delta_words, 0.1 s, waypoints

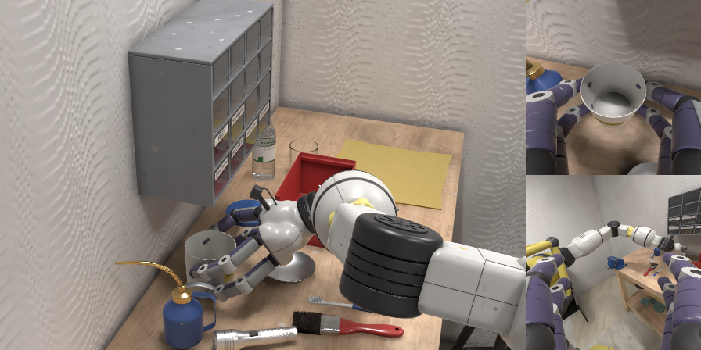R 777 575 1243, -77 7 -64, -61 22 76, 202, tips 29 -117 235, 29 116 235, -29 116 235, -29 -116 235. L -91 909 1233, -84 55 4, 5 0 100, 91, tips 29 59 234, 29 -58 234, -29 -59 234, -29 60 234. Camera 971, 1 49 87, 100 -2 0

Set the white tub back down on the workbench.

Ri500500500 L right 0 close 15t500491499i500511499m500515498r500484498
